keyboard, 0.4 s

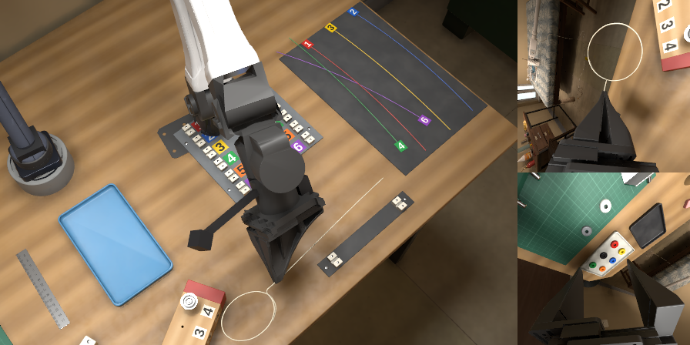R -470 803 13, 28 93 -26, 95 -23 20, 75. L 22 807 245, 33 71 -62, -51 69 51, 1. Camera 924, 0 89 45, 100 0 0

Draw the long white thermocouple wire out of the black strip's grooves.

L> d19 f23 w62 i2 q2 l1 x1
